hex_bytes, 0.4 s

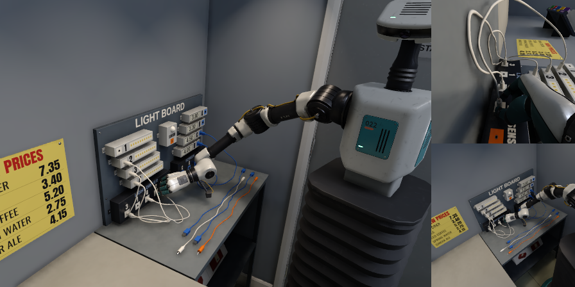R -195 658 1032, -79 55 26, -44 -21 -88, 4, tips 16 34 124, 17 61 126, 7 45 63, -10 43 55, -22 42 51. Base. Camera 701, 2 38 93, 100 -6 0

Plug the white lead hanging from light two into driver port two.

89280B75E7B492D867EBD7FD7F48027F38077F58007E685A8027EF8367FA7F881F800800800
